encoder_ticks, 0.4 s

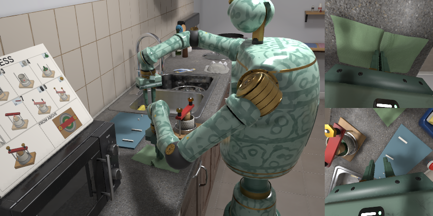R joints 105 37 -107 96 127 -95 -43, 485 -187 185, 0 0 -100, 78 63 0, 25. L joints 49 9 -67 92 91 -127 5, 400 8 16, 0 1 -100, -95 31 0, 4. Torso joints 429. Base. Camera 128 1126 726, 20 -90 -39, -98 -21 -4
3244,2472,833,3139,3494,964,1553,25,2608,2153,1290,3090,3080,600,2110,4,429,0,0,2048

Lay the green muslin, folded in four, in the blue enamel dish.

3244,2472,833,3139,3494,964,1553,25,2611,2153,1289,3093,3086,596,2116,0,429,0,0,2048
